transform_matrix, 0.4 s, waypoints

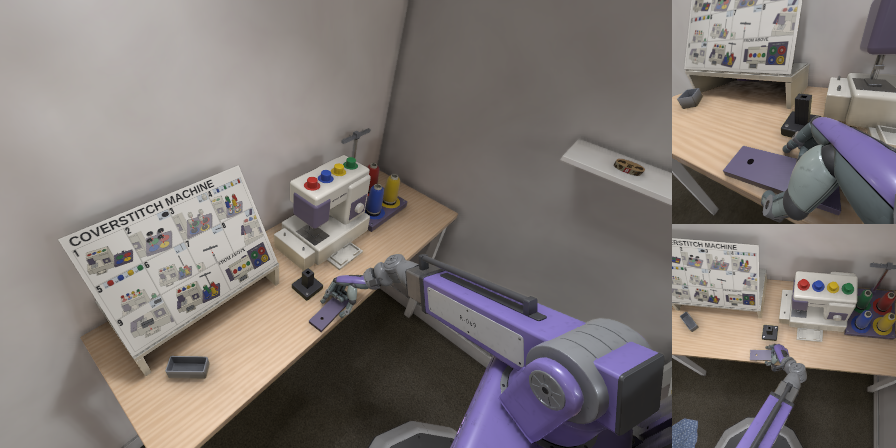R 567 -83 19, 2 64 -77, 100 -2 1, 35, tips 15 10 122, 15 84 123, 6 37 87, -8 32 78, -18 32 70. Base. Camera 233 463 921, 41 -63 -66, -79 -61 8
matrix: 0.012 1.000 0.018 0.567 0.766 -0.021 0.642 -0.083 0.642 0.006 -0.766 0.019; gripper: 0.035; thumb: 0.015 0.010 0.122; index: 0.015 0.084 0.123; middle: 0.006 0.037 0.087; ring: -0.008 0.032 0.078; little: -0.018 0.032 0.070
base: 0.000 0.000 0.000

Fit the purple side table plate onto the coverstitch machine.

matrix: 0.013 1.000 0.017 0.567 0.767 -0.021 0.641 -0.083 0.641 0.005 -0.767 0.012; gripper: 0.012; thumb: 0.015 0.021 0.122; index: 0.016 0.074 0.123; middle: 0.006 0.036 0.086; little: -0.018 0.032 0.071
